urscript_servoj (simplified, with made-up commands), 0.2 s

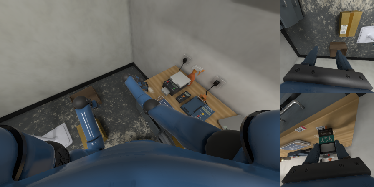R joints -29 42 46 -44 -101 103, 625 -81 70, 15 -70 -70, 98 21 0, 51. L joints 20 -4 127 0 -105 0, 423 341 78, 28 10 -95, -34 94 0, 59. Torso joints 652. Base. Camera 100 -3 764, 54 -3 -84, -6 -100 0
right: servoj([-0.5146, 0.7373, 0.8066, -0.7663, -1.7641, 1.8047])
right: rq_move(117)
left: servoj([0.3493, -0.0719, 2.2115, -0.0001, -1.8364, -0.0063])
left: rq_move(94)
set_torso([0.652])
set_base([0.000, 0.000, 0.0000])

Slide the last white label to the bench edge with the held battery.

right: servoj([-0.5390, 0.6600, 0.9434, -0.7794, -1.7322, 1.6903])
right: rq_move(135)
left: servoj([0.3484, -0.0702, 2.2096, -0.0004, -1.8368, -0.0056])
